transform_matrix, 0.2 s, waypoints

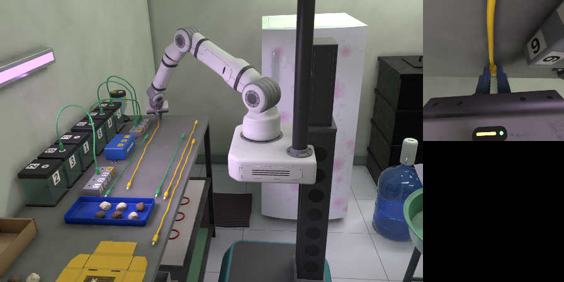R 624 -466 819, 20 -61 -77, 95 32 0, 11. Base. Camera 7 1367 1518, 17 -90 -41, -99 -16 -5
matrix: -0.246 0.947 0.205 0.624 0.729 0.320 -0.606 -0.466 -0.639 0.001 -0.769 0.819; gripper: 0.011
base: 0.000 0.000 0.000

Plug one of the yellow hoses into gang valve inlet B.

matrix: -0.180 0.974 0.139 0.612 0.782 0.227 -0.580 -0.457 -0.596 0.005 -0.803 0.842; gripper: 0.000
